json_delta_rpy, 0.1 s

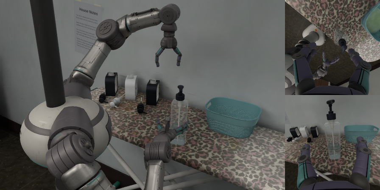R 332 63 881, 48 88 0, 88 -48 0, 83, tips 0 -50 96, 8 50 97, -8 49 97. L 351 210 1038, -1 0 -100, 99 -15 -1, 61, tips 0 36 96, 8 -36 97, -8 -36 97. Camera 87 -763 1385, 16 89 -42, 98 -18 -1

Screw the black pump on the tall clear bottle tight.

{"done": true}
